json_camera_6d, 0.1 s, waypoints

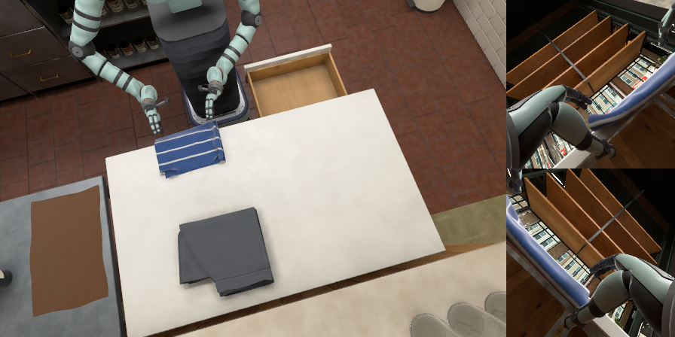R -392 -156 1206, 32 94 14, 12 11 -99, 78, tips 12 -6 104, 18 84 105, 3 85 105. L -177 -219 1208, 0 99 17, 4 -17 98, 74, tips 12 4 104, 18 -83 105, 3 -82 105. Base. Camera 1943, -4 -28 -96
{"right": {"position": [-0.392, -0.156, 1.206], "rotation": [0.940, -0.333, 0.076, 0.119, 0.110, -0.987], "gripper": 0.078, "thumb": [0.012, -0.006, 0.104], "index": [0.018, 0.084, 0.105], "middle": [0.003, 0.085, 0.105]}, "left": {"position": [-0.177, -0.219, 1.208], "rotation": [-0.999, -0.012, 0.041, 0.043, -0.171, 0.984], "gripper": 0.074, "thumb": [0.012, 0.004, 0.104], "index": [0.018, -0.083, 0.105], "middle": [0.003, -0.082, 0.105]}, "base": [0.000, 0.000, 0.000]}

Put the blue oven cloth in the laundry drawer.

{"right": {"position": [-0.388, -0.146, 1.205], "rotation": [0.944, -0.318, 0.088, 0.119, 0.078, -0.990], "gripper": 0.078, "thumb": [0.012, -0.007, 0.104], "index": [0.018, 0.086, 0.105], "middle": [0.003, 0.085, 0.105]}, "left": {"position": [-0.179, -0.210, 1.206], "rotation": [-0.999, -0.006, 0.045, 0.046, -0.165, 0.985], "gripper": 0.074, "thumb": [0.012, 0.003, 0.104], "index": [0.018, -0.083, 0.105], "middle": [0.003, -0.083, 0.105]}, "base": [0.000, 0.000, 0.000]}
